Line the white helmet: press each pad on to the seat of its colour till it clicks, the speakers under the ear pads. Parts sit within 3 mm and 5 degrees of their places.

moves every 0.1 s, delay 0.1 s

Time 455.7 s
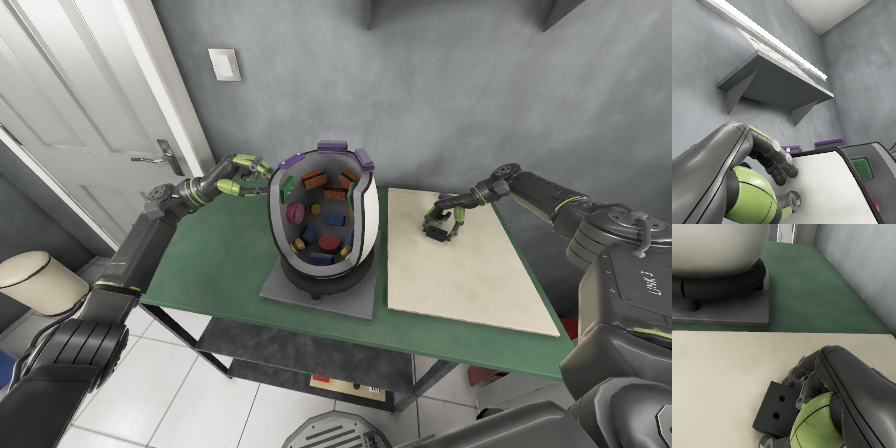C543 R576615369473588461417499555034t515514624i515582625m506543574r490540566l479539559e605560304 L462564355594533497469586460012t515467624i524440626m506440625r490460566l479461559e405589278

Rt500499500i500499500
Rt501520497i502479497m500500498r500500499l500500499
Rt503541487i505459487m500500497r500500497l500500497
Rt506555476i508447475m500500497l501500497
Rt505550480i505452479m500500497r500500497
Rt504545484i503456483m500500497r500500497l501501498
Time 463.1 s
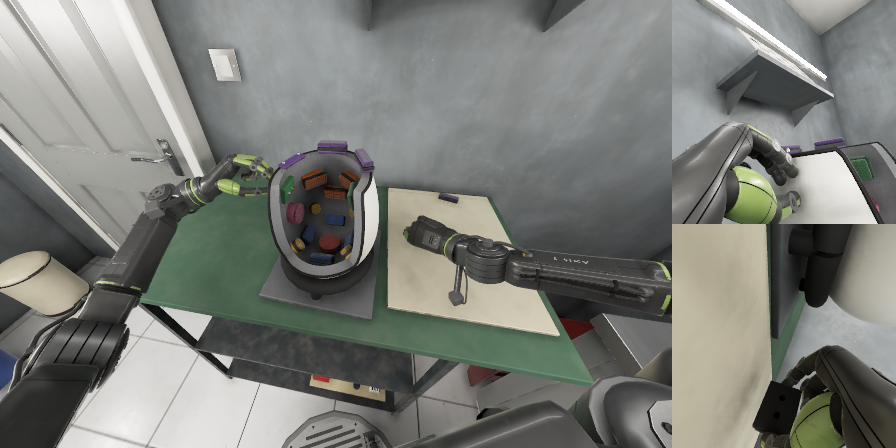C543 R560607362532548582407500537030t515516624i516579626m507545562r490543556l478542551e626555273 L462564355594533497469586460012t515467624i524440626m506440625r490460566l479461559e406589278

hold
R499500499t502522496i501478496
R499502499
R499504498
R500505498
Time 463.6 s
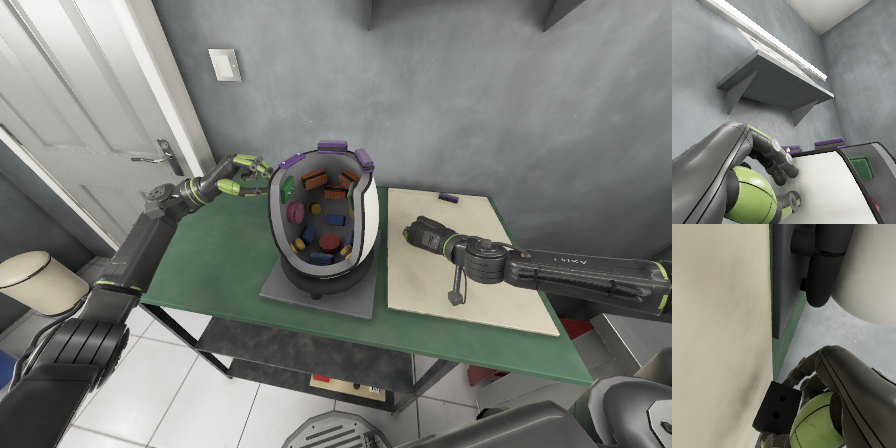C543 R560608362532548582407500537031t516516624i514579625m507545562r490543556l478542551e626555274 L462564355594533497469586460012t515467624i524440626m506440625r490460566l479461559e405589278

R500505498t502520496i503480496
R499504499t501519497
R499504499t501518497i502481497
R500504499t501520497
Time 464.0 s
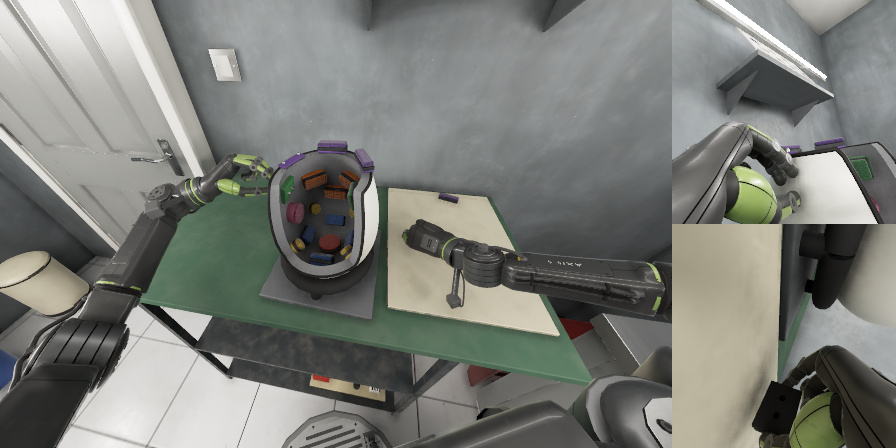C543 R560610362532548582407499537031t516516624i515579625m507545562r490543556l478542551e625556275 L462564355594533497469586460012t515467624i524440626m506440625r490460566l479461559e405589278

R500504499t501522496i502479497
R499503499
R499502498
R499501498t500520496i502479496
